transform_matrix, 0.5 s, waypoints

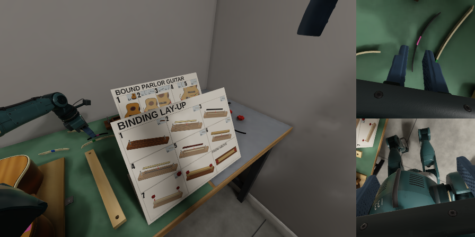R 272 -94 467, 0 0 -100, 0 -100 0, 110. L 473 590 27, 28 -15 -95, -46 -89 0, 22. Base. Camera 114 27 461, 79 26 -56, 31 -95 0
right matrix: 1.000 0.000 0.001 0.272 0.000 -1.000 0.001 -0.094 0.001 -0.001 -1.000 0.467; gripper: 0.110
left matrix: 0.843 -0.462 0.277 0.473 -0.438 -0.887 -0.146 0.590 0.313 0.002 -0.950 0.027; gripper: 0.022
base: 0.000 0.000 0.000

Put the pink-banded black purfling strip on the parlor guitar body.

right matrix: 1.000 0.000 0.000 0.272 0.000 -1.000 0.001 -0.094 0.000 -0.001 -1.000 0.467
left matrix: 0.854 -0.521 -0.001 0.481 -0.521 -0.854 -0.003 0.586 0.001 0.003 -1.000 0.027
